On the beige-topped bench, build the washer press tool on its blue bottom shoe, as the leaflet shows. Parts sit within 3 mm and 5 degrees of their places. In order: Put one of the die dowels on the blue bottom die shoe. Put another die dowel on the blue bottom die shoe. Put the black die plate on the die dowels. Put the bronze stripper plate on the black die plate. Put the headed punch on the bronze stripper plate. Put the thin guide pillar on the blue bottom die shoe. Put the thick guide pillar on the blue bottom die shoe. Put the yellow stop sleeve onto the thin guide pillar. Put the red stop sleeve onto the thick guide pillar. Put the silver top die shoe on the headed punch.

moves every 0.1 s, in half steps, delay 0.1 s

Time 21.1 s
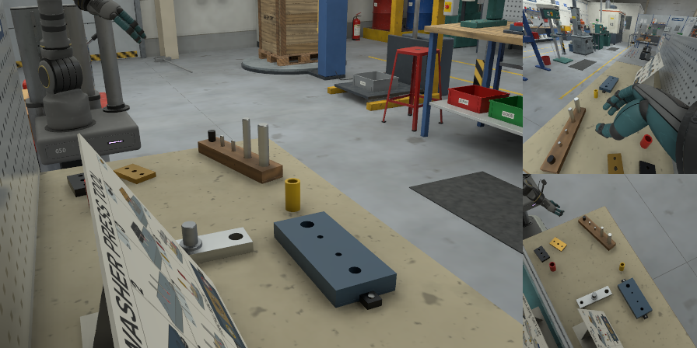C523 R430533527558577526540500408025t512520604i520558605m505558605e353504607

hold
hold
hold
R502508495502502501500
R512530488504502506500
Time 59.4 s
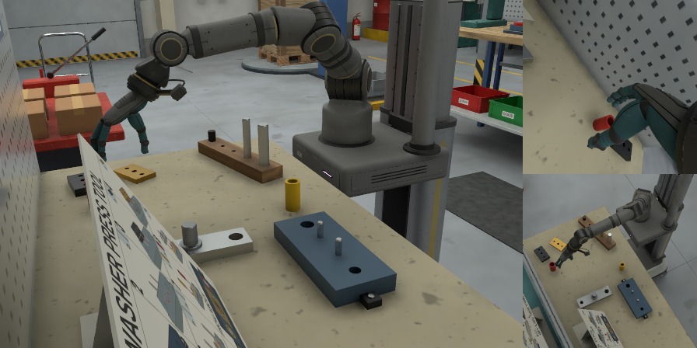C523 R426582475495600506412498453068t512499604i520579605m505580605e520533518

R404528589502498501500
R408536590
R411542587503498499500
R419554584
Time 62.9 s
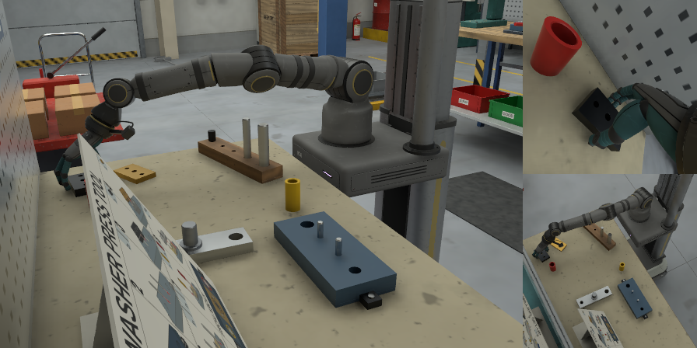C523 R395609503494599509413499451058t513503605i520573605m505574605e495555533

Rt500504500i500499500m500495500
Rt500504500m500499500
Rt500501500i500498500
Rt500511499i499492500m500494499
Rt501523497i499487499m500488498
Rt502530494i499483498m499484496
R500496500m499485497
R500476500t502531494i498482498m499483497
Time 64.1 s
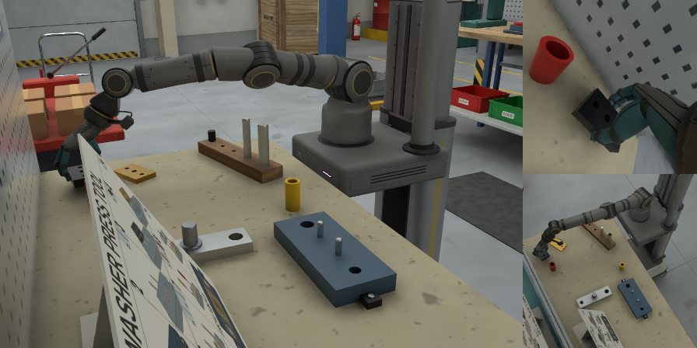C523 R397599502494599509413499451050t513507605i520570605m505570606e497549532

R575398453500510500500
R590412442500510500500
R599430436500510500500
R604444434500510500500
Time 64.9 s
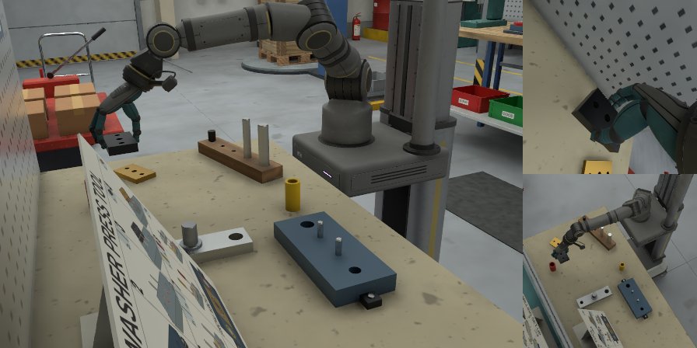C523 R430578480496600509408500461050t513507605i519570605m505570606e528529517

R613480429500506500500e590490474
R613484429500506500500
R613486429500506500500
R613490429
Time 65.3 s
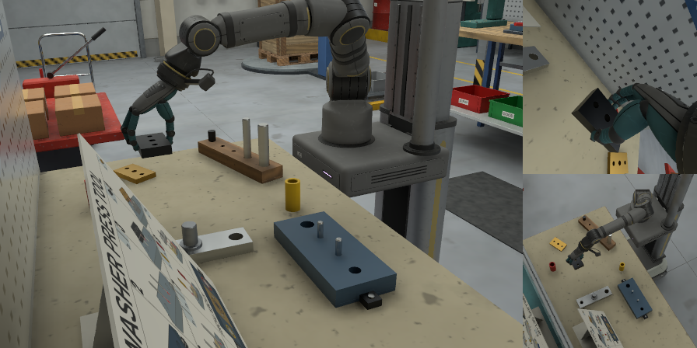C523 R450575467496600509407499464050t513507605i519570605m505570606e544527513

R611492428503504499500
R613496429
R611498428500502500500
R613502429500502500500t500532493i499483498e561524488
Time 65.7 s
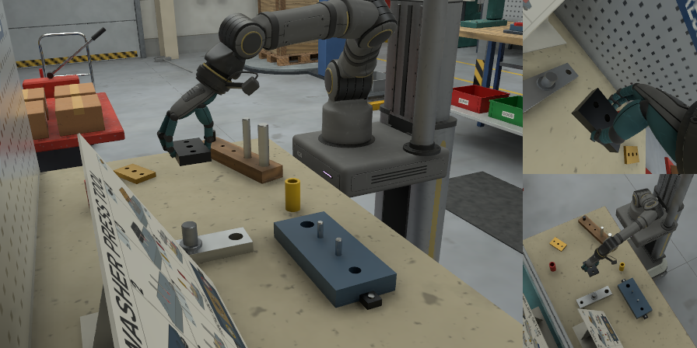C523 R469575455496599510406500466050t513507605i519570605m505570606e556529511

R612502431e556528488
R612506431e550532488
R609508432
R609512432
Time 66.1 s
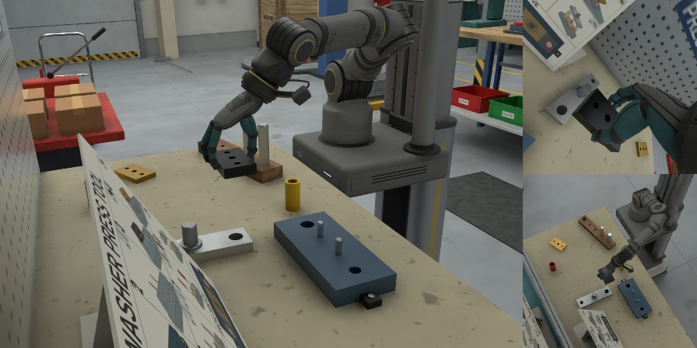C523 R489577442496599510406500467050t511508605i520570605m505570606e565534509

R609514432498498499500
R610518430498496499500
R609524432501494498500
R603530436501494498500
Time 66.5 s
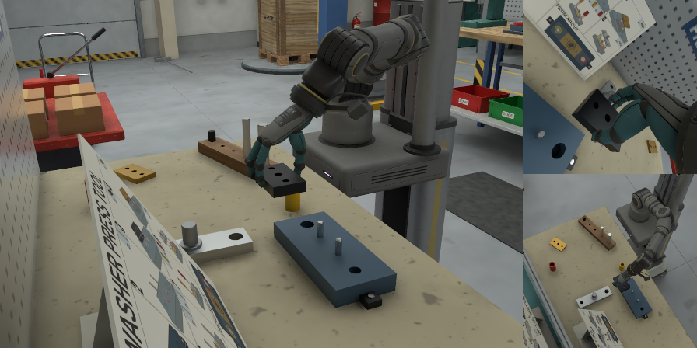C523 R506580432496599509406499466050t511508605i520570605m505570606e569538508

R593538445501494498500
R571540457
R547540474t503531493
R522526487498498499500
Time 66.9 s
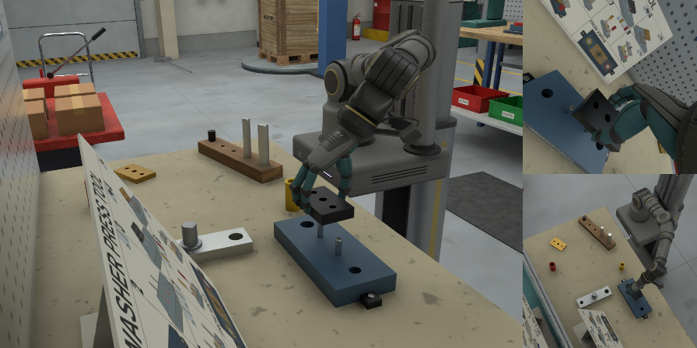C523 R523589421496599510407500463050t511508605i520570605m505570606e571546504

hold
hold
R499494502
hold
hold
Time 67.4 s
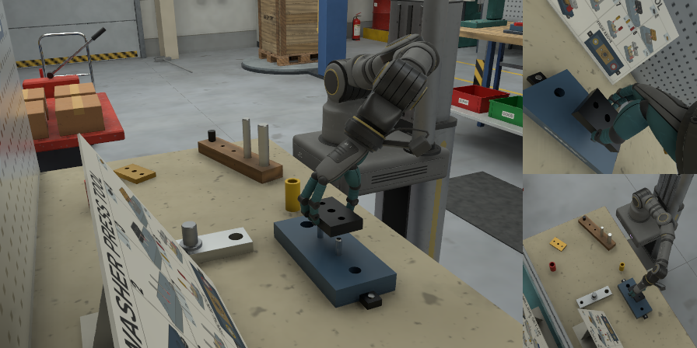C523 R524591421496599509407500462050t512508605i520570605m505570606e571547504

R496496499502502501500
R494500498501502503500
R493504495501504503500
R494506498501502503500
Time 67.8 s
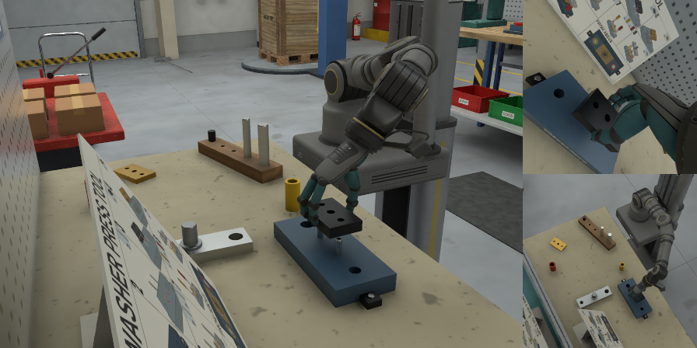C523 R523591420495599510407499463050t512508605i520570605m505570606e570549503

R496506499
R497506501
R499506502
R501504503
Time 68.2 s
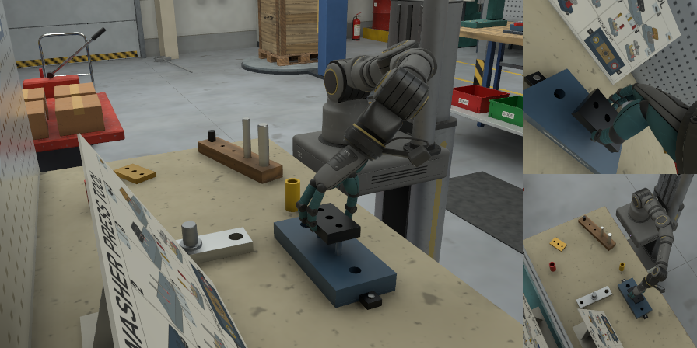C523 R523593420495599511407499464050t512508605i520570605m505570606e569550503

R501502503
R499500502
R499502504
R499502504
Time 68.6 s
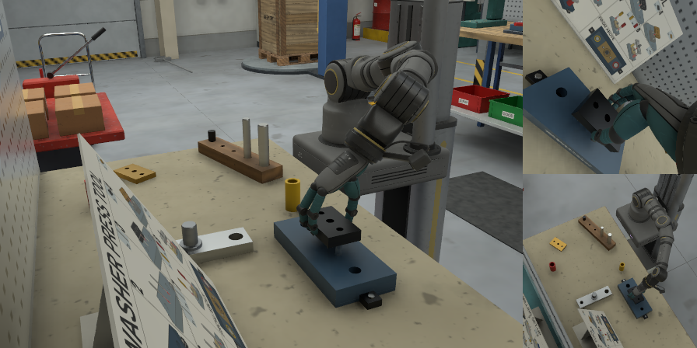C523 R523595420495599511407499464050t512508605i520570605m505570606e570550503

R499504502
R499506502
R497508501
R499508504
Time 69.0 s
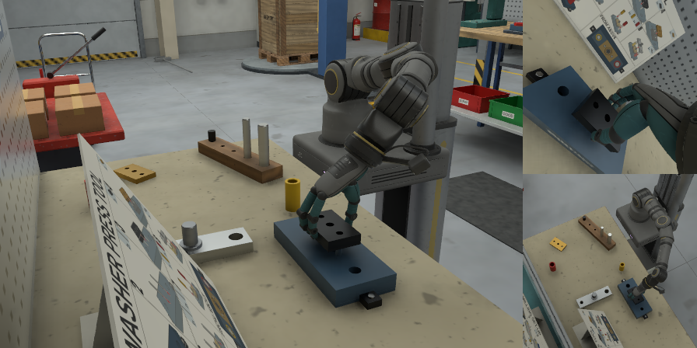C523 R523597420495599511407499464050t512508605i520570605m505570606e570551503

R499508504
R499508502
R499508502
R499508502
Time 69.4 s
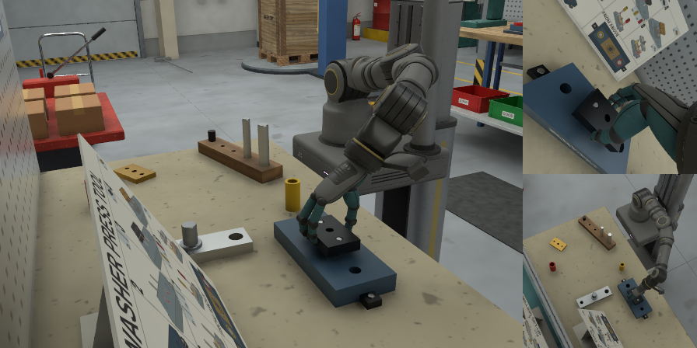C523 R523599420495599511407499464050t512508605i520570605m505570606e571552503

R499508504
R499508502
hold
hold
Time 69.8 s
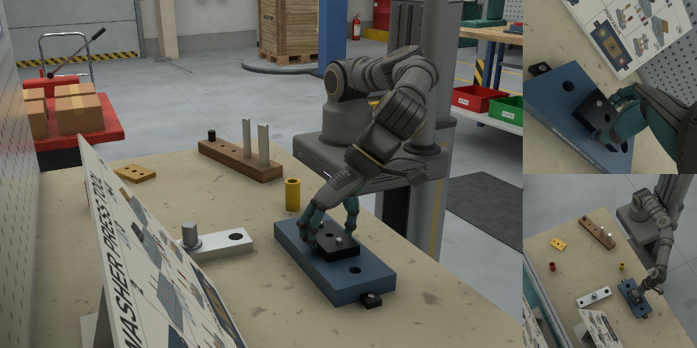C523 R523601420495599511407499464050t512507605i520570605m505570606e571553503

hold
R499502502t501516498i500491499m500492498
Rt500499500i500499500m500499500
Ri500501500m500501500
R499498502t500499500i500502500m500502500
R500482500t500499500i500502500m500502500
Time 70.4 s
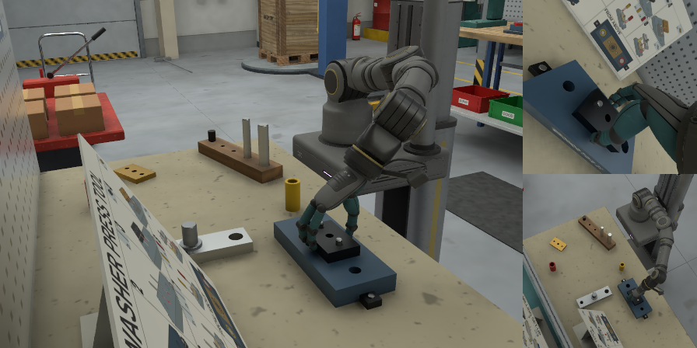C523 R523601420495599510407499464054t512505604i520572605m505572606e571553503

R498462499t500498500i500503500m500503500
R493442501500496500500t500493500i500508500m500508500e493484501
R484430507498492499500t501493500i500508500
R461422523496480499500t501495500i500504500m500504500
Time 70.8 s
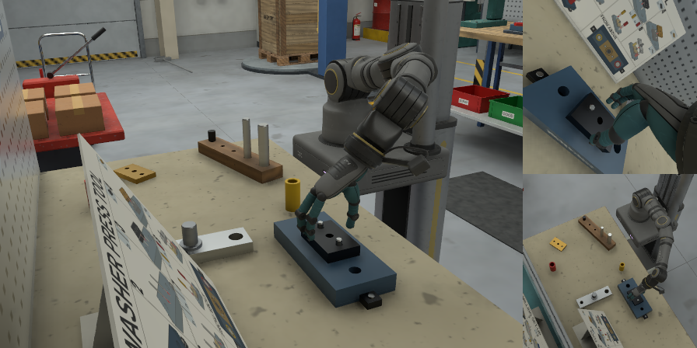C523 R522593420494599510407499462067t512500605i520579606m505579606e570550503

R436422541495468496500t501499500
R415430561495462496500
R406442572493460495500t500501500
R401456581493462495500
